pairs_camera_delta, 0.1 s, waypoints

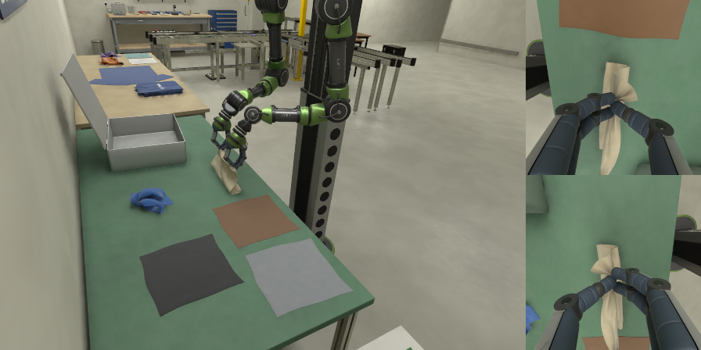R -203 -139 1582, -9 87 49, 89 -15 44, 0, tips 0 -5 143, 12 6 145, -12 6 145. L -125 -44 1430, -10 87 48, -89 15 -44, 0, tips 0 5 142, 12 -6 144, -12 -5 144. Base. Camera 817, 4 -86 -51

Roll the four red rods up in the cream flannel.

R: position x=+21 y=+9 z=+19 rotation rx=-1.2 ry=-1.0 rz=+1.5 thumb thumb_x=+0 thumb_y=+6 thumb_z=-2 index index_x=+0 index_y=-5 index_z=-2 middle middle_x=+0 middle_y=-7 middle_z=-3 | L: position x=+22 y=+10 z=+19 rotation rx=-0.5 ry=-1.0 rz=+1.6 grip=+1 thumb thumb_x=+0 thumb_y=-5 thumb_z=-2 index index_x=+0 index_y=+5 index_z=-2 middle middle_x=+0 middle_y=+4 middle_z=-2 | base forward=+0 left=+0 turn_left=+0.0
